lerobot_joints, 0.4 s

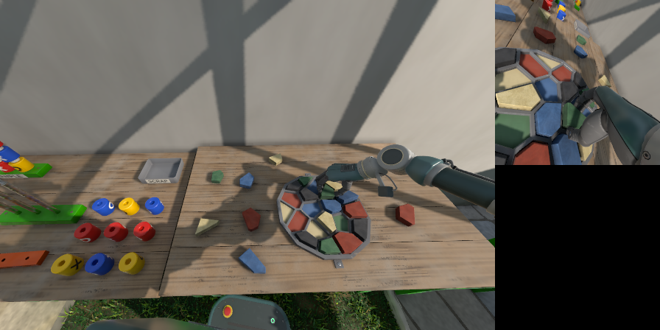R joints 94 66 -112 96 123 -48 -60, 507 -235 37, -1 0 -100, 30 95 0, 38, tips 16 22 124, 23 75 125, 6 73 126, -10 43 56, -22 42 51. Torso joints 610. Base. Camera 131 8 550, 66 10 -74, 15 -99 0
{"j1.pos": 94.3, "j2.pos": 66.1, "j3.pos": -112.2, "j4.pos": 96.0, "j5.pos": 123.1, "j6.pos": -48.2, "j7.pos": -60.2, "grip.pos": 39, "thumb_x.pos": 15.9, "thumb_y.pos": 21.5, "thumb_z.pos": 124.3, "index_x.pos": 23.3, "index_y.pos": 75.2, "index_z.pos": 125.4, "middle_x.pos": 6.3, "middle_y.pos": 73.0, "middle_z.pos": 125.7, "ring_x.pos": -10.4, "ring_y.pos": 42.6, "ring_z.pos": 55.7, "little_x.pos": -22.1, "little_y.pos": 41.8, "little_z.pos": 51.0, "t1.pos": 610.5, "forward.pos": 0.0, "left.pos": 0.0, "turn_left.pos": 0.0}

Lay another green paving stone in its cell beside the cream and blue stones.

{"j1.pos": 94.6, "j2.pos": 66.3, "j3.pos": -111.9, "j4.pos": 96.1, "j5.pos": 123.2, "j6.pos": -48.7, "j7.pos": -60.2, "grip.pos": 52, "thumb_x.pos": 15.0, "thumb_y.pos": 13.3, "thumb_z.pos": 124.0, "index_x.pos": 23.1, "index_y.pos": 79.7, "index_z.pos": 125.2, "middle_x.pos": 5.3, "middle_y.pos": 77.0, "middle_z.pos": 124.7, "ring_x.pos": -10.6, "ring_y.pos": 42.6, "ring_z.pos": 55.6, "little_x.pos": -21.4, "little_y.pos": 41.0, "little_z.pos": 51.1, "t1.pos": 610.5, "forward.pos": 0.0, "left.pos": -0.1, "turn_left.pos": 0.0}
